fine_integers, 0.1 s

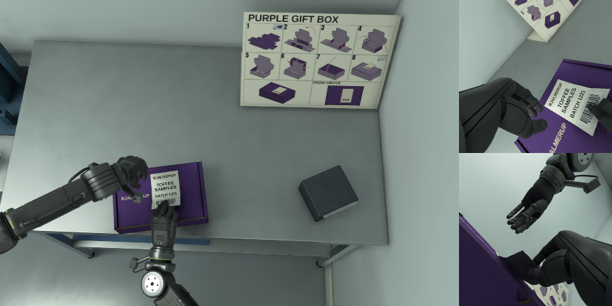R 647 178 950, 81 32 -48, 39 32 87, 0, tips 13 34 104, 14 44 105, 5 37 56, -8 35 50, -18 34 45. L 658 259 994, -11 -12 -99, -96 -22 14, 12, tips 13 -27 105, 17 -52 106, 4 -51 105, -10 -52 102, -23 -54 92. Base. Camera 479 -117 2160, 30 18 -94, 53 -85 1
64730,17830,94964,11292,19676,10473,0,1299,3439,10374,1391,4359,10514,529,3667,5615,-811,3453,4968,-1823,3404,4456,65833,25921,99379,23382,-18439,-231,1201,1271,-2698,10452,1747,-5181,10564,354,-5136,10537,-1036,-5235,10203,-2278,-5396,9181,0,0,0

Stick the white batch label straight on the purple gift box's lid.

64746,17828,94956,11290,19679,10479,0,1460,3862,10251,1433,3857,10328,527,3668,5606,-819,3415,5017,-1808,3406,4444,67356,22859,96870,23390,-18441,-224,1184,1274,-2739,10468,1745,-5176,10564,353,-5142,10535,-1037,-5229,10206,-2279,-5391,9183,0,1,2
